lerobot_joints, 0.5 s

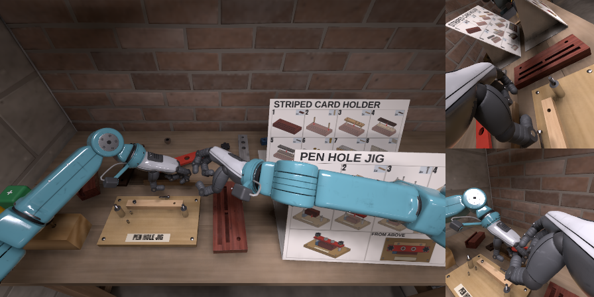R joints 60 35 -76 125 24 -45 93, 398 64 1072, -6 73 -68, 94 28 21, 10, tips 17 29 106, 18 65 108, 7 44 75. L joints 40 34 -36 90 80 -74 -42, 468 148 941, -8 -12 -99, -29 95 -9, 27, tips 16 -17 107, 16 -76 108, 6 -43 74. Torso joints 383. Base. Head 0 45. Camera 126 0 1442, 71 0 -70, 0 -100 0
{"right_j1.pos": 59.5, "right_j2.pos": 34.7, "right_j3.pos": -76.5, "right_j4.pos": 125.5, "right_j5.pos": 23.6, "right_j6.pos": -45.0, "right_j7.pos": 93.3, "right_grip.pos": 10, "right_thumb_x.pos": 17.4, "right_thumb_y.pos": 29.5, "right_thumb_z.pos": 106.4, "right_index_x.pos": 17.6, "right_index_y.pos": 64.6, "right_index_z.pos": 108.0, "right_middle_x.pos": 6.6, "right_middle_y.pos": 43.9, "right_middle_z.pos": 74.6, "left_j1.pos": 39.9, "left_j2.pos": 34.2, "left_j3.pos": -36.2, "left_j4.pos": 90.1, "left_j5.pos": 79.7, "left_j6.pos": -73.9, "left_j7.pos": -42.3, "left_grip.pos": 29, "left_thumb_x.pos": 16.0, "left_thumb_y.pos": -17.4, "left_thumb_z.pos": 106.8, "left_index_x.pos": 16.2, "left_index_y.pos": -76.3, "left_index_z.pos": 107.6, "left_middle_x.pos": 5.9, "left_middle_y.pos": -43.3, "left_middle_z.pos": 73.9, "t1.pos": 383.2, "forward.pos": 0.0, "left.pos": 0.0, "turn_left.pos": 0.0, "pan.pos": 0.1, "tilt.pos": 44.8}

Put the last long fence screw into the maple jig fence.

{"right_j1.pos": 59.5, "right_j2.pos": 34.7, "right_j3.pos": -76.5, "right_j4.pos": 125.5, "right_j5.pos": 23.6, "right_j6.pos": -44.9, "right_j7.pos": 93.3, "right_grip.pos": 10, "right_thumb_x.pos": 17.4, "right_thumb_y.pos": 29.2, "right_thumb_z.pos": 106.7, "right_index_x.pos": 17.1, "right_index_y.pos": 64.6, "right_index_z.pos": 108.0, "right_middle_x.pos": 6.6, "right_middle_y.pos": 44.0, "right_middle_z.pos": 74.7, "left_j1.pos": 43.4, "left_j2.pos": 34.4, "left_j3.pos": -38.6, "left_j4.pos": 81.6, "left_j5.pos": 83.5, "left_j6.pos": -80.2, "left_j7.pos": -65.2, "left_grip.pos": 28, "left_thumb_x.pos": 15.7, "left_thumb_y.pos": -17.6, "left_thumb_z.pos": 107.1, "left_index_x.pos": 16.0, "left_index_y.pos": -76.1, "left_index_z.pos": 107.6, "left_middle_x.pos": 5.9, "left_middle_y.pos": -43.3, "left_middle_z.pos": 73.7, "t1.pos": 383.2, "forward.pos": 0.0, "left.pos": 0.0, "turn_left.pos": 0.0, "pan.pos": 0.1, "tilt.pos": 44.7}
